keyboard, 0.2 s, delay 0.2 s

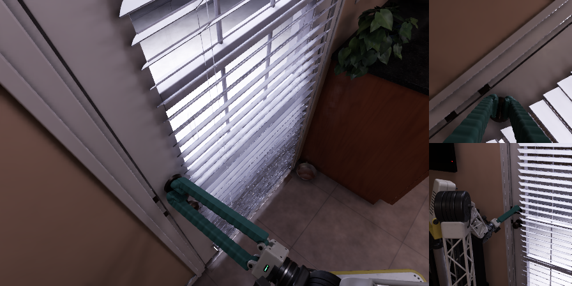R -160 610 290, -78 -2 63, 46 -70 55, 12. Camera 1630, -8 80 59, 99 10 0

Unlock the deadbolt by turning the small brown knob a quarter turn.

> a1 r6 s1
